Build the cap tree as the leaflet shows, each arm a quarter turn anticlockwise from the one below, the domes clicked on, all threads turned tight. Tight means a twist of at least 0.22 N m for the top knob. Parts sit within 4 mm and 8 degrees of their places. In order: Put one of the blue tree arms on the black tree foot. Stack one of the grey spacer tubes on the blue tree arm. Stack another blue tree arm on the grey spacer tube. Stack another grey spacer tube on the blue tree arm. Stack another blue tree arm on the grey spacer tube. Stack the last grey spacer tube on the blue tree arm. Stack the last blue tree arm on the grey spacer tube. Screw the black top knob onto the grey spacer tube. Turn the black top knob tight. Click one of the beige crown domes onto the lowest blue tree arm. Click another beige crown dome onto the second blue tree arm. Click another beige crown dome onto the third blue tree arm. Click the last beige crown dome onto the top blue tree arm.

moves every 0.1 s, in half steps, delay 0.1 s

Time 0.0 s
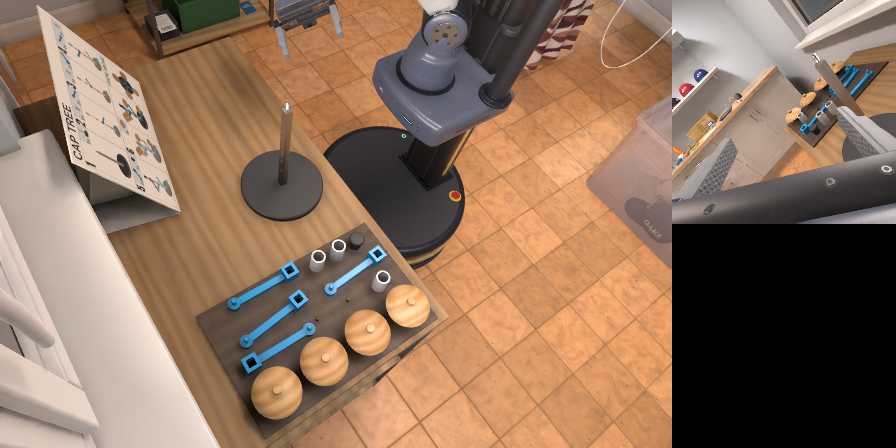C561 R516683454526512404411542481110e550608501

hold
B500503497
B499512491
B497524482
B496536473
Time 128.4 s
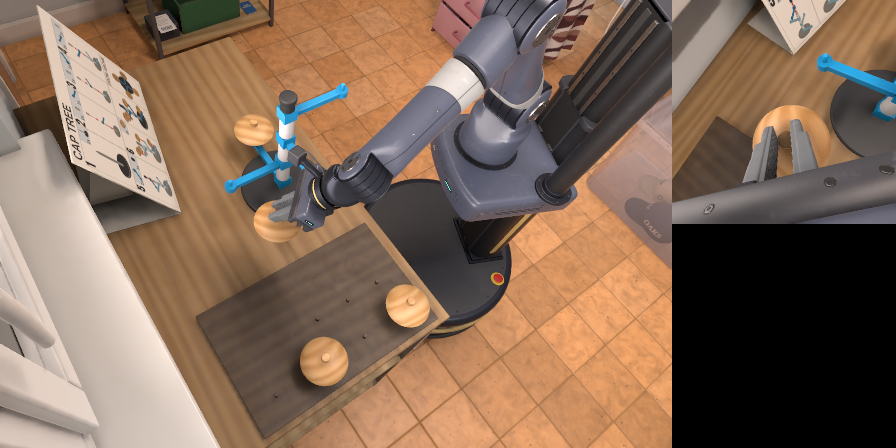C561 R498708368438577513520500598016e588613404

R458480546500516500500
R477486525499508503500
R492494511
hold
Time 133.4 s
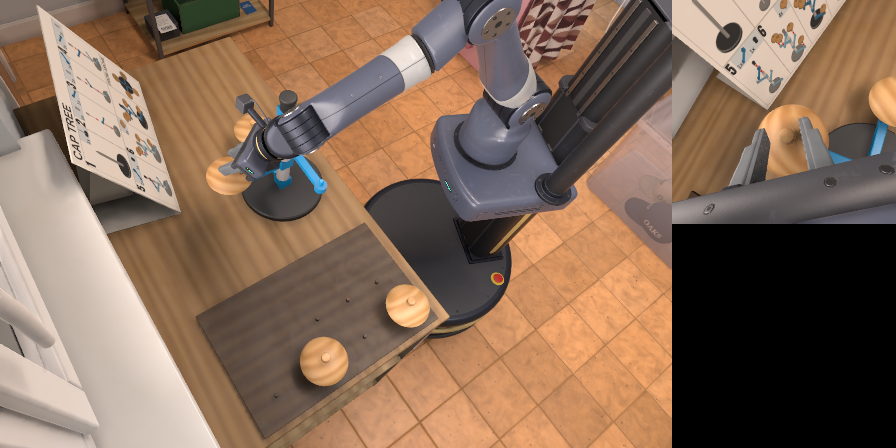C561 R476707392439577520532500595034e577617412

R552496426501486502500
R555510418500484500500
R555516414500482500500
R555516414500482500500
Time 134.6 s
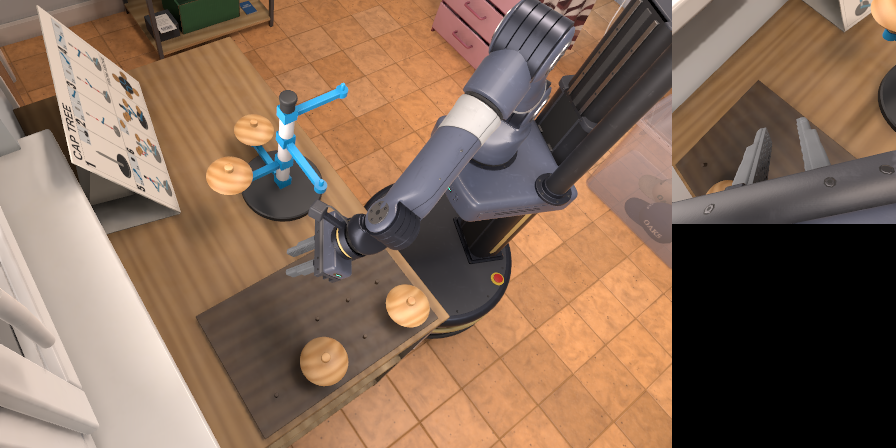C561 R511713338434576499497499600030e592618392

R555514414498484501500
R557516413498484501500
R556516415500484500500
R552514422500484500500
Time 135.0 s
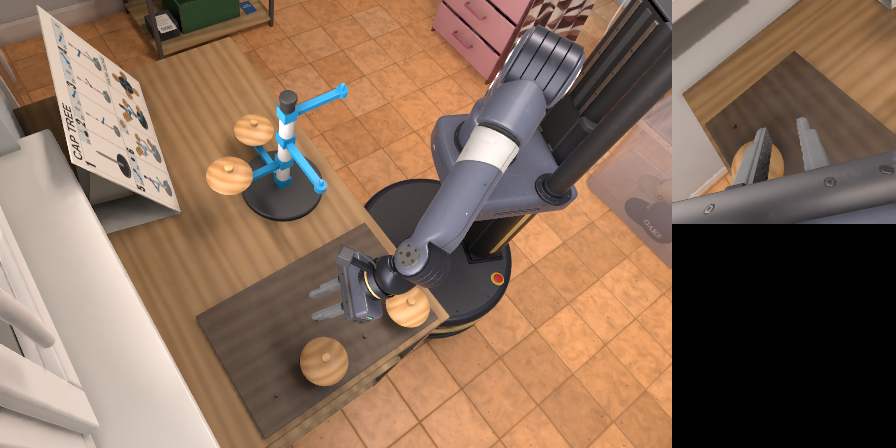C561 R523716319435575490485500599030e597622383

R542510438500486500500
R531506455498490501500
R516502478
hold
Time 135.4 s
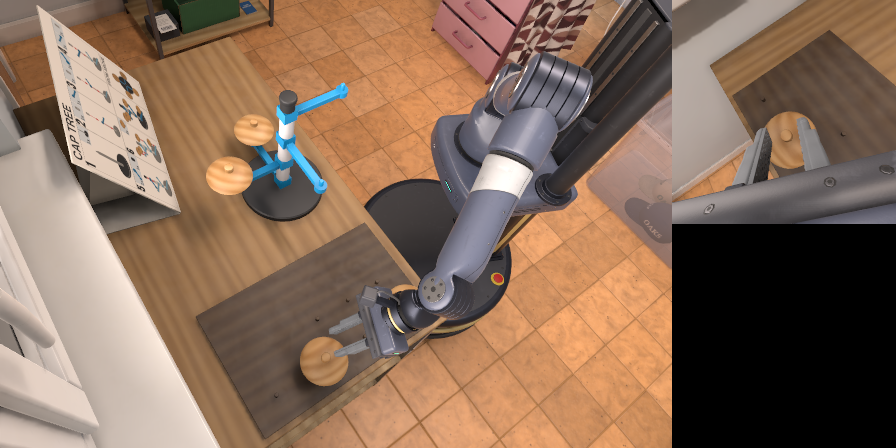C561 R532719305436575484476499597030e600626377

hold
hold
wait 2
R499500503
hold
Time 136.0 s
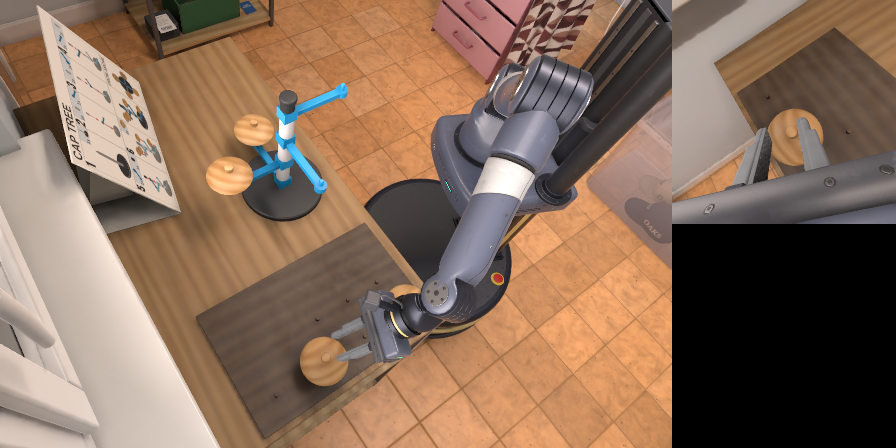C561 R533719304436575484475500597030e600627376

R499498503
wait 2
R493522499
R484546499499498498500
R481558498
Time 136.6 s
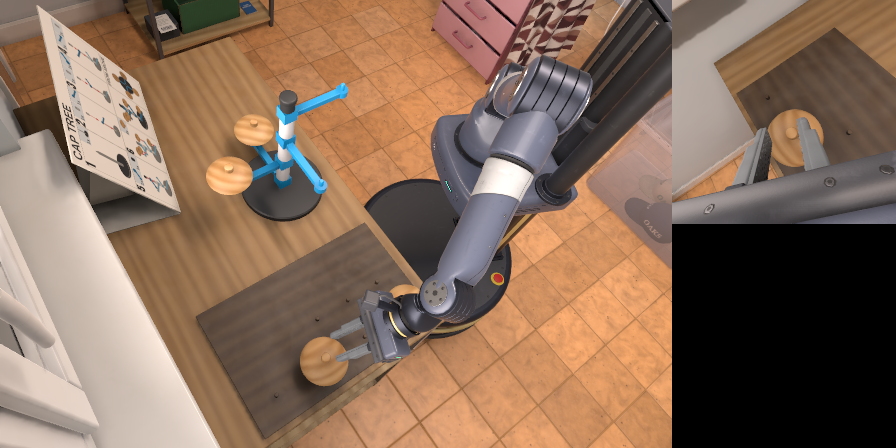C561 R532721304436575484475500597030e600628376

R484552499
R488546499
R491534500
R496520500
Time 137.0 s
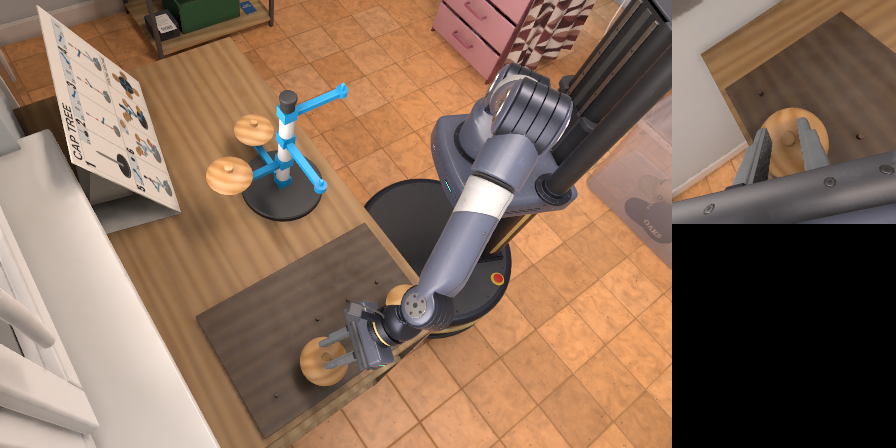C561 R528733303436575483474500597030e596635371

R500508500
R501500502
hold
R501498502500500500478
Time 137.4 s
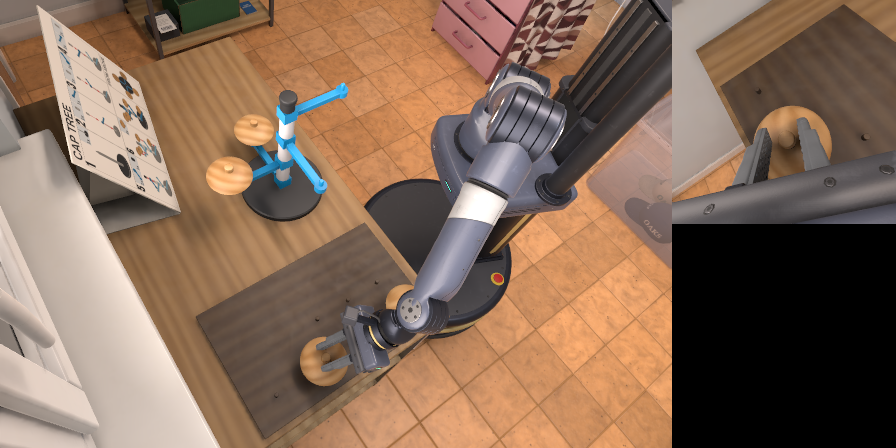C561 R528736303436575483474500597030e595637370

hold
hold
hold
R502494504
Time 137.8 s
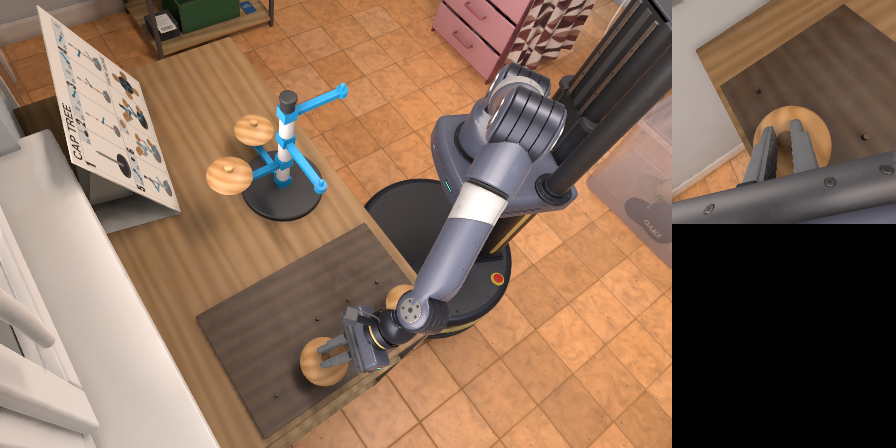C561 R528736303436575483474500597016e595637370

R500472504
R499446512
R499434538
R499432568500502500500
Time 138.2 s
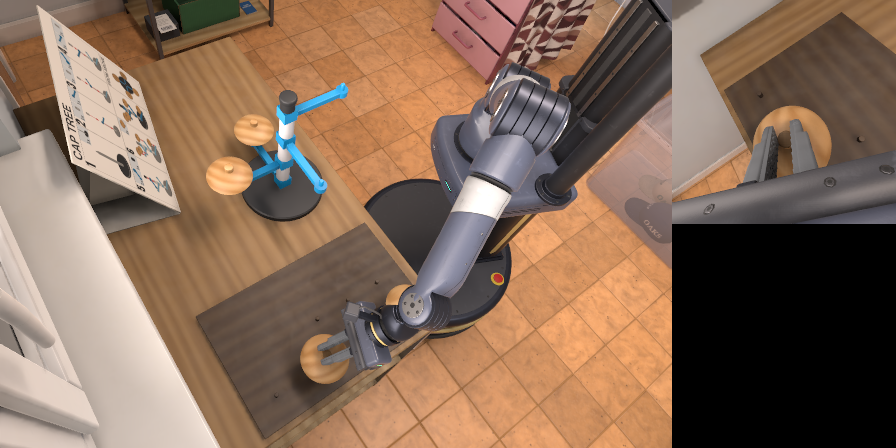C561 R527730304436575483474500597016e596633373

R496432585
R496434589500502500500
R497434591500504500500
R497436591
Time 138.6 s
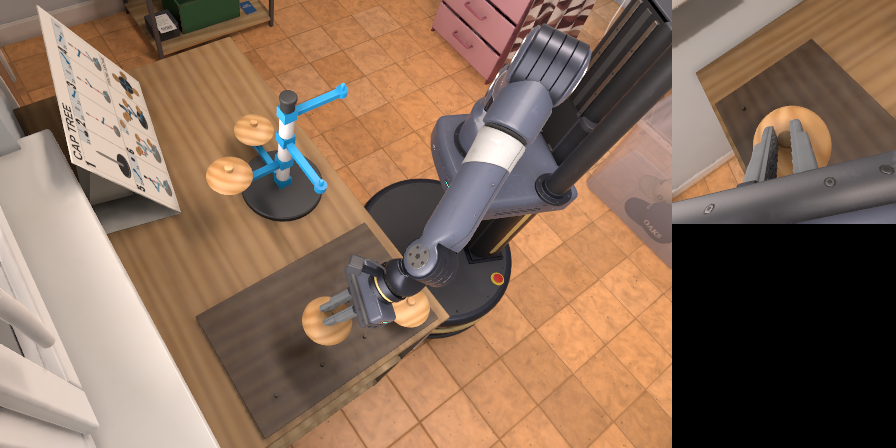C561 R527714323436575483475501597016e599615391

R497436591
R497434591502502499500
R497436591500504500500
R497436591
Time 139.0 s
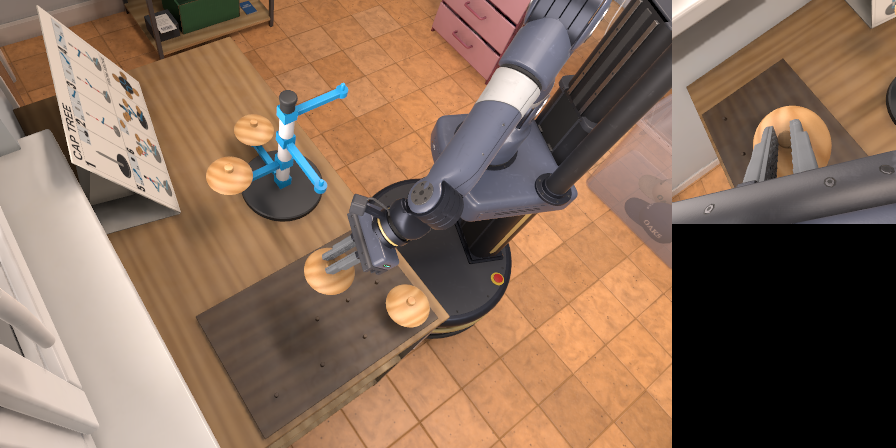C561 R526700342436575485477500597016e605605408

R496438589
R496438585502502499500
R497450569
R498466548500502500500
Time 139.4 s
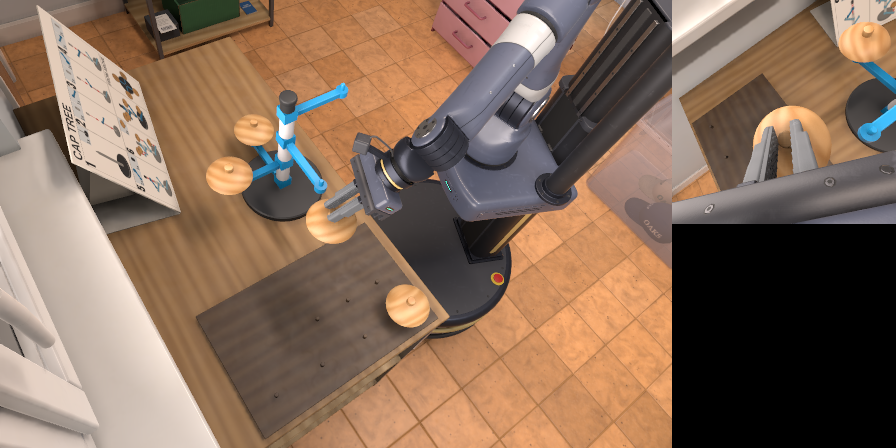C561 R525689359436575485478500598016e612600420

R500482527
hold
hold
hold
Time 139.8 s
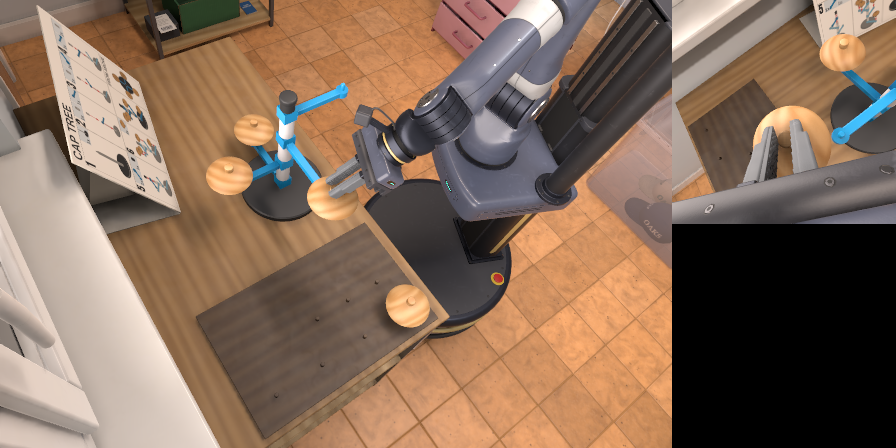C561 R525684366436575486479500598016e615598425

hold
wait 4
R496500522
R491500545
R489500562499500503500
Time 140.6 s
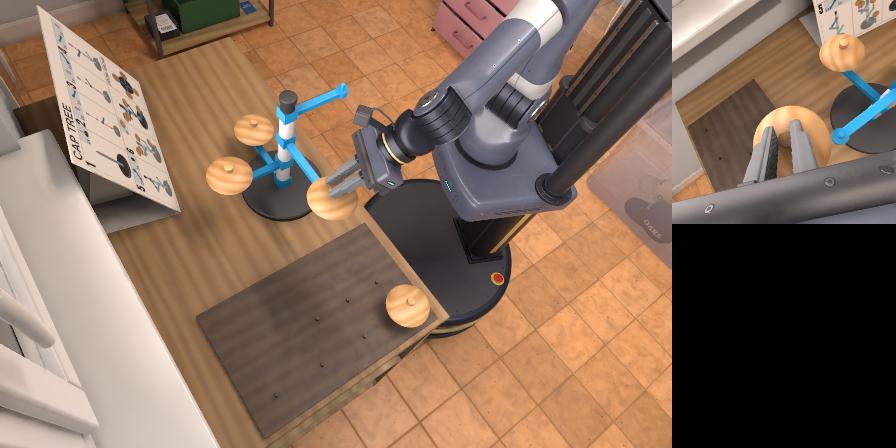C561 R525685367436575486479500598016e615598426

R488502569
R489502562501502502500
R491502545
R495504525
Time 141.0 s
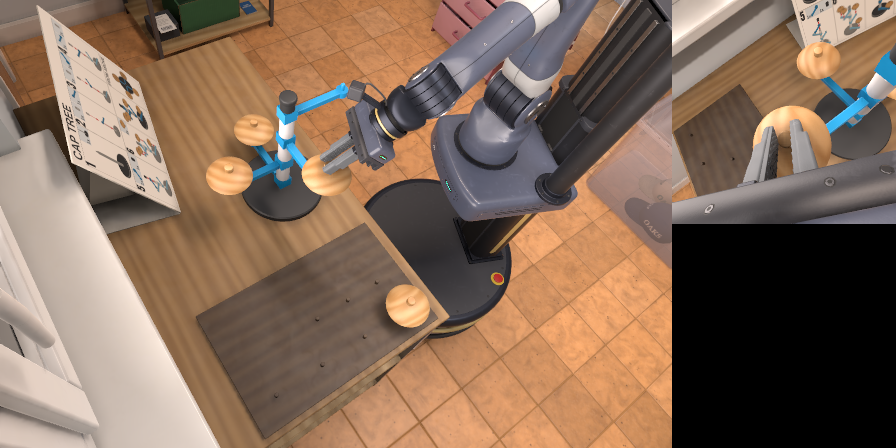C561 R522685380435574486479500598016e618597431

R498508510
R499510503
R501512502
R501514502
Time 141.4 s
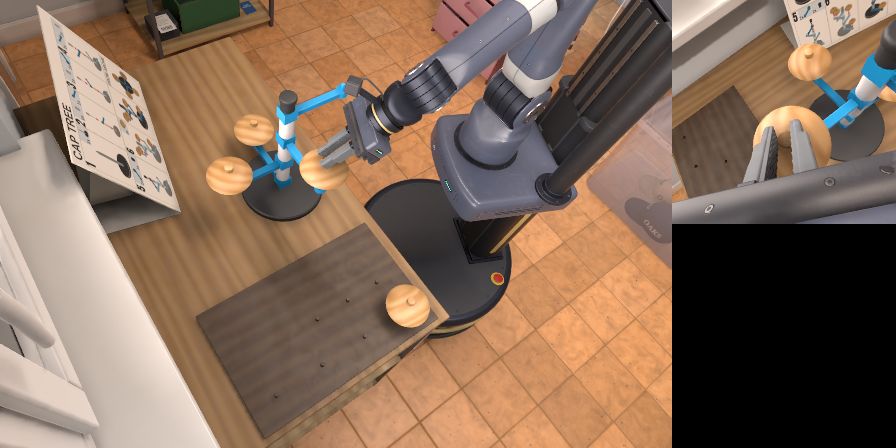C561 R521687383434574487480500598016e618597431

R501514502
R501508502
hold
hold
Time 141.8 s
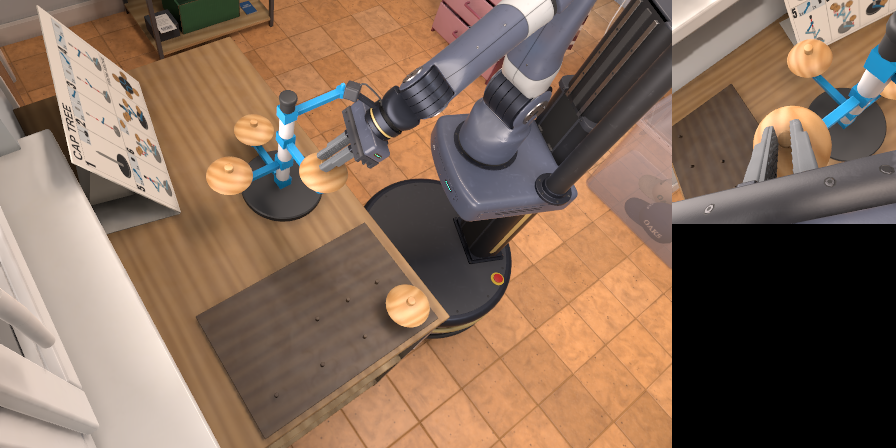C561 R521690383434574487479500598016e617597430

R501508502
R501518502
R501520502
R501516502
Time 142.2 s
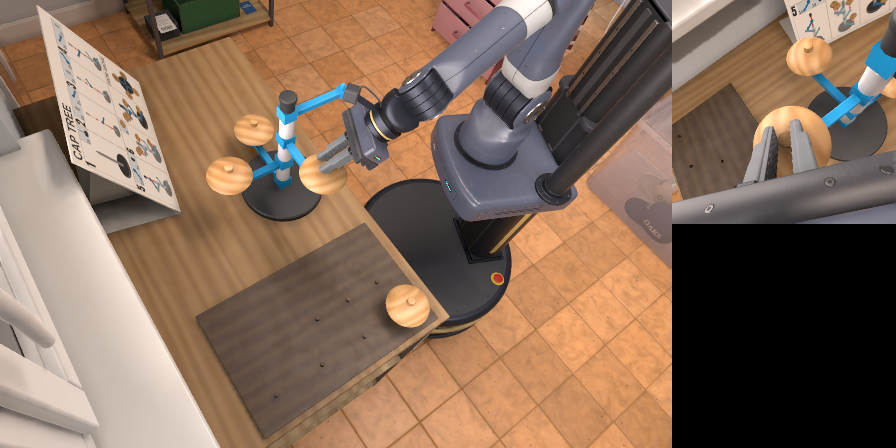C561 R521692383434574486479500598016e616598429

R501516502
hold
R501510502501500497500
R501502502
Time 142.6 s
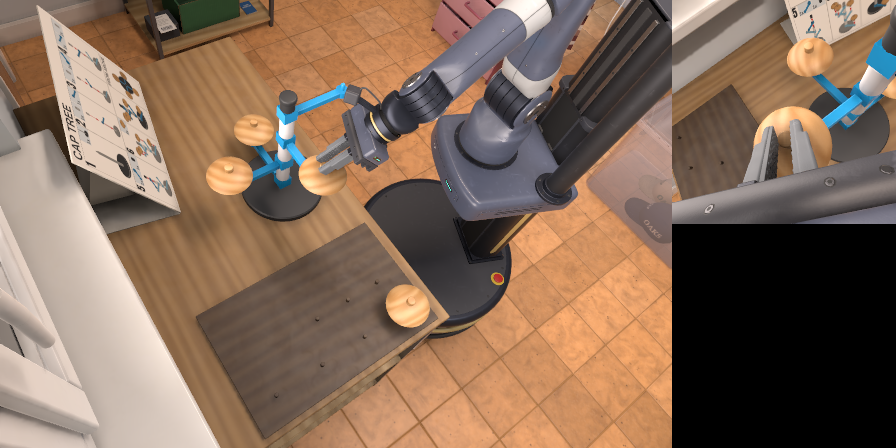C561 R521692383433573486479500598016e616598429

R503496501
R503490501
R503488501
hold
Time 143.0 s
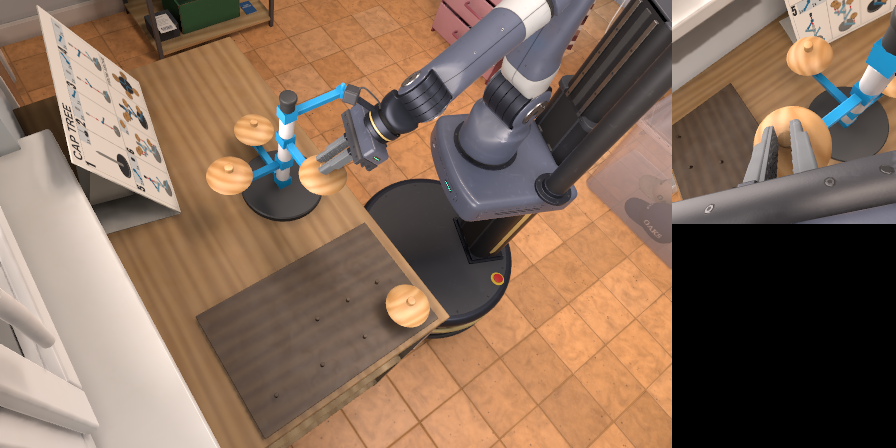C561 R521692383434574486480500598016e616598429

hold
R503492501
R501496502501498502519
hold
hold
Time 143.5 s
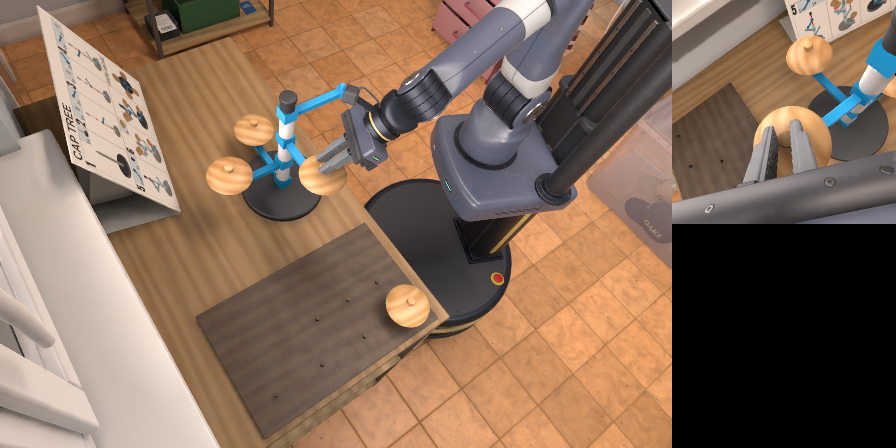C561 R521692383434574486479500598018e616598429

hold
R503496501
R510478502
R521462501
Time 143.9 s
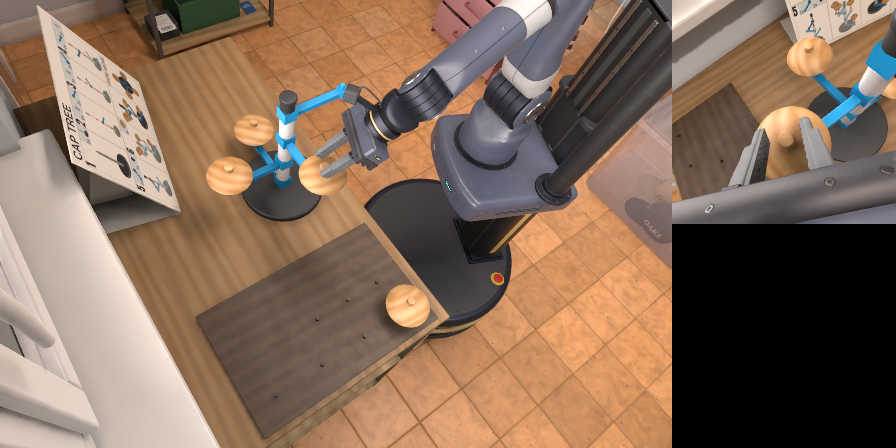C561 R522691383434574486479499598035e618597431

R539474484
R555500463499500498496
R563524448501498497500
R565540442501498497500
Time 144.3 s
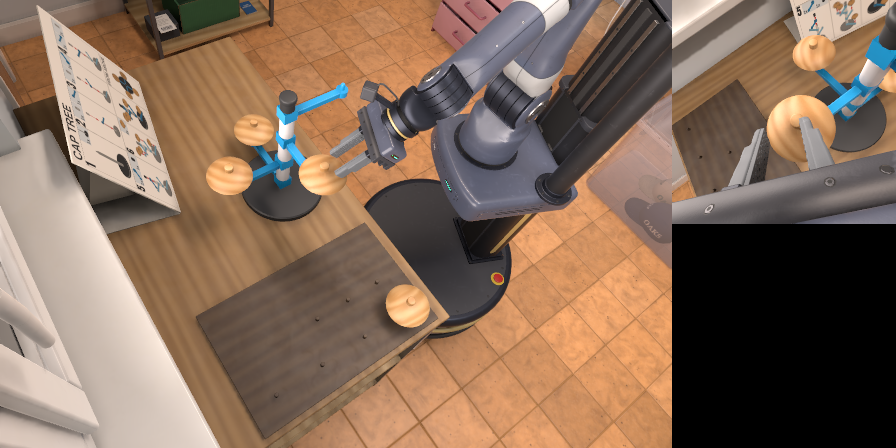C561 R529687380434574486479500598033e622597433

R564546440500498496500
R566546440500498496500
R566546440501498497500
R566546440501498497500
